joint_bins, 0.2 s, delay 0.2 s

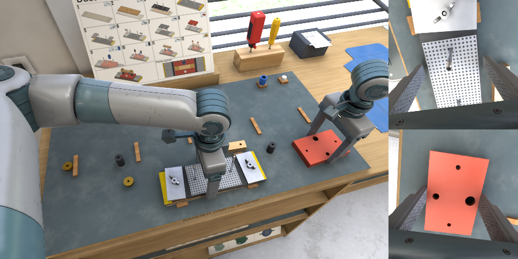R joints 71 68 -92 128 -109 79 -31, 439 -350 37, 0 0 -100, 100 6 0, 88. L joints 82 19 -103 121 75 -80 12, 435 17 45, 0 0 -100, 100 -4 0, 104. Torso joints 762. Base. Camera 161 124 632, 59 -16 -79, -26 -96 0

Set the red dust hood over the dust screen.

138 130 135 134 140 139 129 152 139 128 134 133 141 125 130 207 127 128 128 128
